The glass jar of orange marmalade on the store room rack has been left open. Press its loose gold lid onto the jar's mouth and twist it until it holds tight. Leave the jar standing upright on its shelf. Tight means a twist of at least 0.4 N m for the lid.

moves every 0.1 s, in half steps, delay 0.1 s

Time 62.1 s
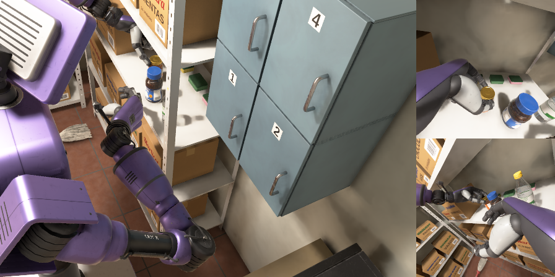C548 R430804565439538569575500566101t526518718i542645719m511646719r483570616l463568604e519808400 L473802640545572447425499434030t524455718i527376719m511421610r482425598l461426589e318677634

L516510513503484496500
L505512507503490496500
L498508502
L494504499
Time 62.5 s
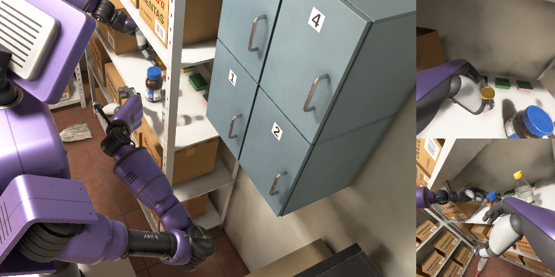C548 R430804565439538569575500566101t526518718i542645719m511646719r483570616l463568604e519808400 L477806643550572452432499427030t525455718i527376719m511421610r482425598l461426589e309694639

L494500499
L494502501
hold
hold
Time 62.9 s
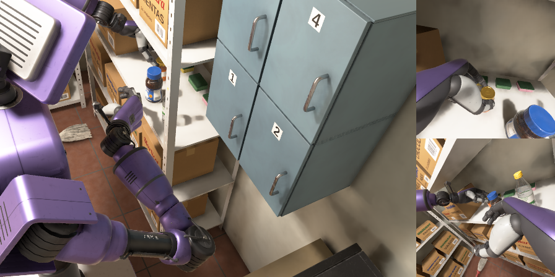C548 R430804565439538569575500566101t526518718i542645719m511646719r483570616l463568604e519808400 L477807643551572453432500427030t526455718i527376719m511421610r482425598l461426589e306699640

R496500499
hold
hold
hold
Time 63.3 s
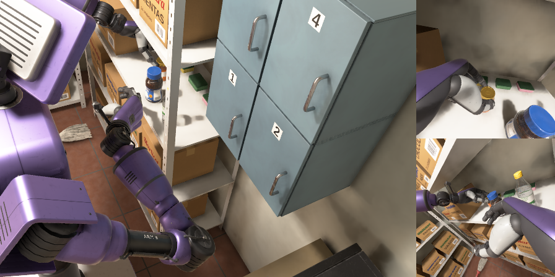C548 R429804565438538569575500566101t526518718i542645719m511646719r483570616l463568604e519808400 L477807643552571453432500427030t526455718i527376719m511421610r482425598l461426589e306699640

R498500500
R498502502
hold
R498500500
hold
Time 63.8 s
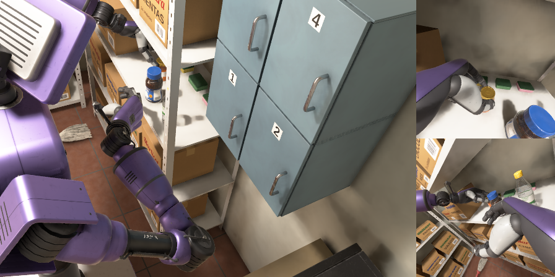C548 R430805566438537569575500566101t526518718i542645719m511646719r483570616l463568604e519808400 L477807643552571453432501427030t527455718i527376719m511421610r482425598l461426589e306700640

hold
Lt502479495i501518496
L491496503t500495499i500504499
Lt500501500i500499500
Lt500503500i501498500
L494498501t500503500i500497500
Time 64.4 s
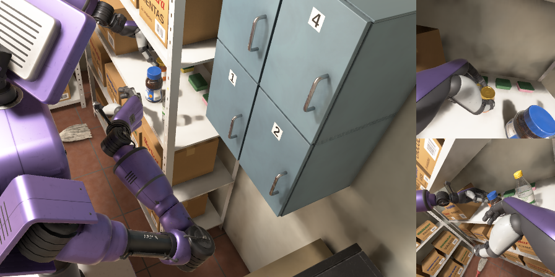C548 R430805566438537569575500566101t526518718i542645719m511646719r483570616l463568604e519808400 L477807643551572453432500427033t526457718i527374719m511421610r482425598l461426589e306699640

L494494501t500506500i500495500m500501502r500501502l500501502
L489476506t500516499i499487500m500501509r500503507l501503506
L482458509500498500500t500513499i499490500m500501510r500502506l501502505
L471452501500498498500t500508500i499496500m500500511r500503511l502503509
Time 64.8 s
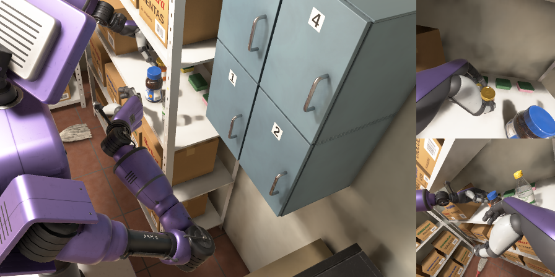C548 R430805566438537569575500566101t526518718i542645719m511646719r483570616l463568604e519808400 L477804644552571453432501427049t526469718i527365719m511423615r483427603l461429593e306694638

L459460491500498498500m500500510l501501506
L451468488501500496500m500501509r500501508l500499505
L448476485r500500504l501500503
L447484479496502499500r500500504l501500503
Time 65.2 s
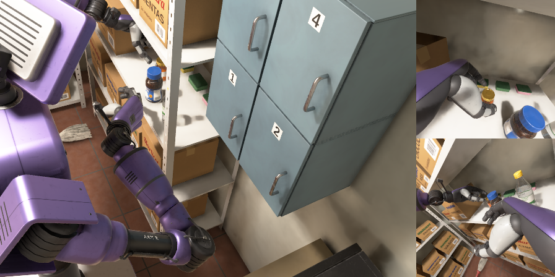C548 R429805566438537569575500567101t526518718i542645719m511646719r483570616l463568604e519808400 L470797642555570454434503425053t526473718i526364719m511424628r483429613l462429600e293696635

L445490475496502499500m500500501
L445492475498500500500l500501502
L443486477498500500500
L447470475497502495500l501501501
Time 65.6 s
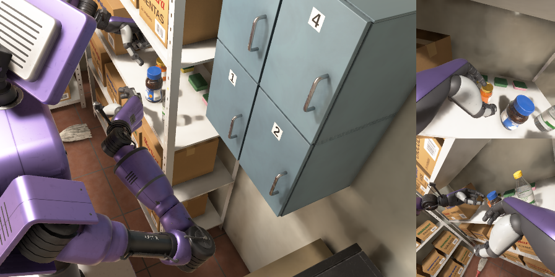C548 R430805566438537569575500567101t526518718i542645719m511646719r483570616l463568604e519808400 L460799635554569453434501425053t526473718i526364719m511424629r483430616l462431603e284699631

L456452474499502494500l501501501
L463444480501500496500
L462450486
L477456492
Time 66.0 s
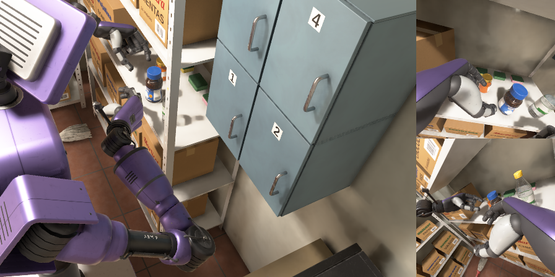C548 R430804566438537569575500567101t526518718i542645719m511646719r483570616l463568604e519808400 L449800629555568451435497424053t526473718i526364719m511424630r483430616l463432604e275696625

hold
hold
hold
hold
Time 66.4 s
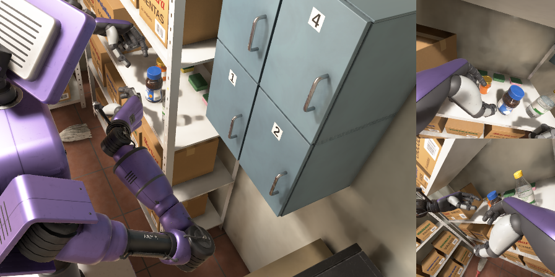C548 R430805566438537569575500566101t526518718i542645719m511646719r483570616l463568604e519808400 L449794629556567452434500425053t526473718i526364719m511424630r483430616l463432604e275690623

hold
hold
hold
L497498493500500500500
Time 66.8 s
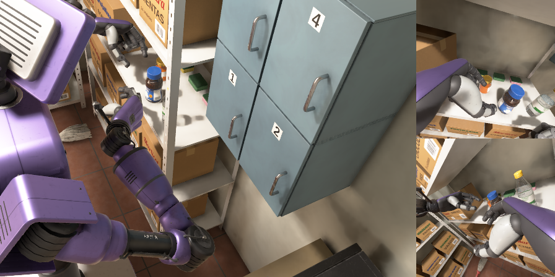C548 R429805566438538569575500566101t526518718i542645719m511646719r483570616l463568604e519808400 L448795629555567451434500425053t526473718i526364719m511424630r483430616l463432604e275691623

hold
hold
hold
hold
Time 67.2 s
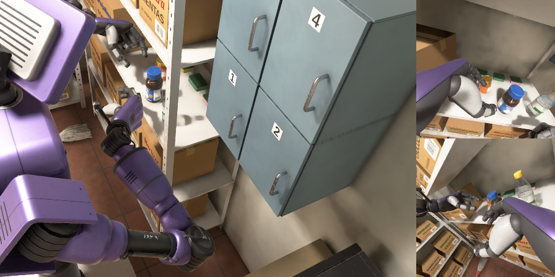C548 R430805566438538569575500566101t526518718i542645719m511646719r483570616l463568604e519808400 L448795628555567451434499425053t526473718i526364719m511424630r483430616l463432604e275690623

hold
hold
hold
hold
